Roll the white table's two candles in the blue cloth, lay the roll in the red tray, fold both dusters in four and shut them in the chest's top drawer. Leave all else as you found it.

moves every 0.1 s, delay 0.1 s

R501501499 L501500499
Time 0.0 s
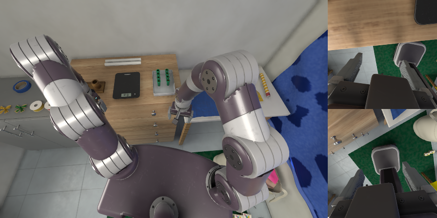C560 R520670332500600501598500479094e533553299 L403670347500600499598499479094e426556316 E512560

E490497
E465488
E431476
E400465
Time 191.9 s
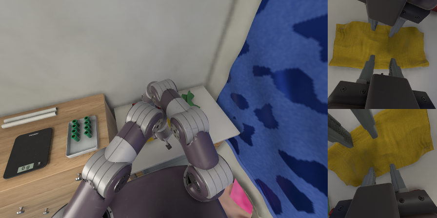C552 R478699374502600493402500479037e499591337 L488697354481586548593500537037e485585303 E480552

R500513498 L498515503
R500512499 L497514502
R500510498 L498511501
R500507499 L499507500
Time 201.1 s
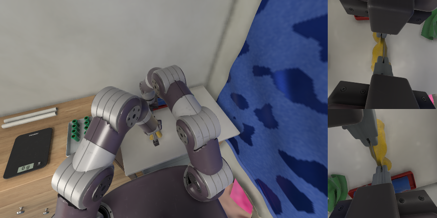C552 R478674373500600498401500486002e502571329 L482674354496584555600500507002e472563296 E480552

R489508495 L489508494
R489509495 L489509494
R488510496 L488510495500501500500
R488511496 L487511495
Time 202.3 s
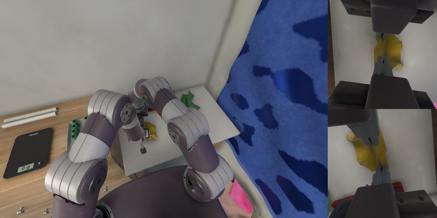C552 R462688368501600498401500486002e490584329 L466687349498584555600499505002e463572304 E480552

R486512496 L485512495
R486511496 L486511495
R487511496 L486511495
R488511496 L486511495500501501500
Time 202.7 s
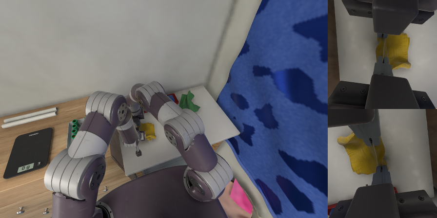C552 R456692367500600498401500486002e487588329 L460692347498584555600499506002e460575306 E480552

R488511496 L487511495
R489511496 L488511495
R489511497 L489511496500501500500
R489511497 L489510496
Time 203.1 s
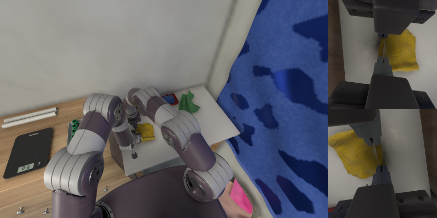C552 R451697365501600498401500486002e483594328 L454697345498584555600500505002e454580309 E480552

R490510497 L490510496
R491510497 L491510496
R492511497 L492511496
R494511498 L493511497
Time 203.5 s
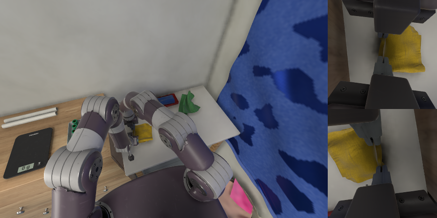C552 R446702364500600498401500486002e481599327 L450701344498584555600500504002e451585311 E480552

R497507499 L495507498
hold
hold
hold
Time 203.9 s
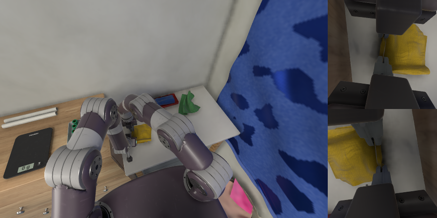C552 R445704364500600498401500486002e480601327 L448703344498584555600500504002e449586312 E480552

R499501500501500500510 L499501499500501500510
R497500500501500500512 L498501499500501500512
R497500499 L497500500
R497500499500500500508 L497499500500500500508
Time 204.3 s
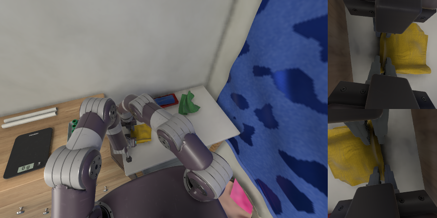C552 R444704364500600499401500486014e480601327 L447703344499584555600500503014e448586311 E480552

R497501499 L498499499
R498499499 L498499499
R499491499 L498491499
R499481499 L498482499
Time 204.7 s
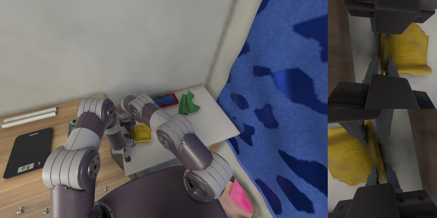C552 R443702364500600498401500486022e480600327 L446701344499584555600500503022e447584311 E480552

R499477498 L499478498
R499479498 L500479498
R500488499 L500487500
R500496499
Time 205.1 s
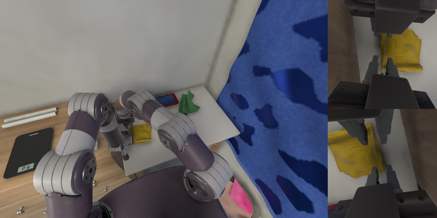C552 R442694364500600499401500486022e480594326 L446693344499584555600500503022e447577308 E480552

hold
hold
hold
hold
R501500499
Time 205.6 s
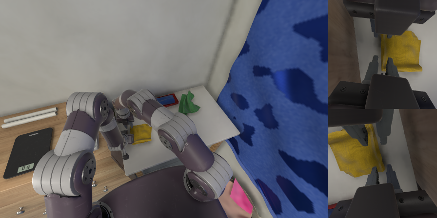C552 R442694363500600498401500486022e480594326 L445693344499584555600500503022e447576307 E480552

R502500499 L501501499
hold
hold
hold
R511498504500506500500
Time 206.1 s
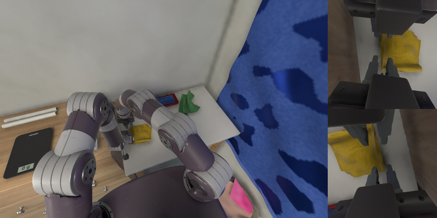C552 R443693363500600498401500486022e480593326 L446693344499584555600500503022e447576307 E480552

R521495508500511500500
R526494509500514500500
R526495509501514500500 L502500499
R527495510501514499500 L504499497499498500500
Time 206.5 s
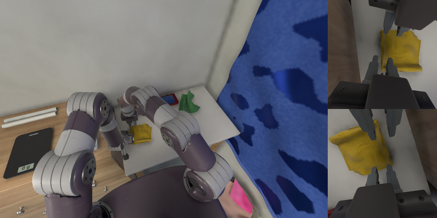C552 R451692367500600498400500502022e486588328 L446693344499584555600500503022e447576307 E480552

R527494511500515499500 L506498495498497500500
R527495510500515500500 L507497494497496500500
R528496511501515500500 L508497494497496499500
R529496511501516499500 L508496494497496499500
